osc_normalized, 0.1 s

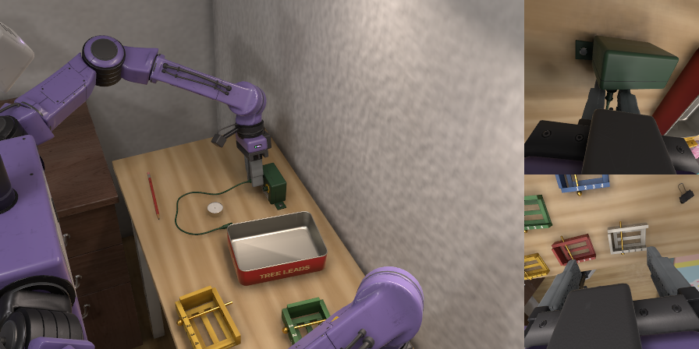R 476 -489 270, 0 0 -100, 0 -100 0, 94. L 601 210 44, 0 -28 -96, -2 -96 28, 21. Camera 162 -819 1069, 30 68 -67, 92 -39 2

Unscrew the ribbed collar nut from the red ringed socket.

[0.001, 0.001, 0.000, 0.000, 0.000, 0.000, -1.00, -0.002, 0.000, 0.007, 0.106, -0.003, 0.000, 0.37]
